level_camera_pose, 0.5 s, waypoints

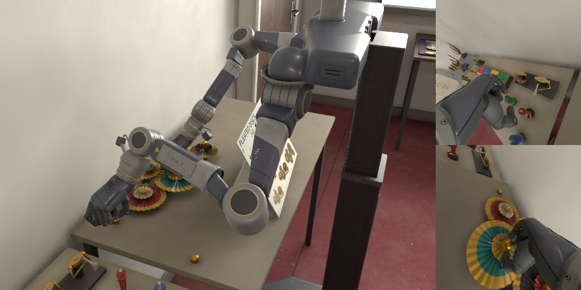R -146 869 1302, 1 100 0, -92 0 -40, 18, tips 17 24 107, 17 70 108, 7 43 74, -10 40 66, -21 39 59. L -272 732 863, 1 100 0, 83 0 56, 19, tips 16 -23 107, 17 -71 108, 6 -43 74, -10 -40 66, -21 -39 59. Base. Camera 1735, 0 50 86, 100 0 0
R463717576501600500408500460018t500500500i500500500m500500500r500500500l500500500 L432683466501600500583500556019t500500500i500500500m500500500r500500500l500500500 B500500500

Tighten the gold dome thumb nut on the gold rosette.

R463717576500600499406500466000t501510497i501491497m500500497r500500497l501500497 L432683466501600500583500556020i500499500m500499499l501500499 B500499500
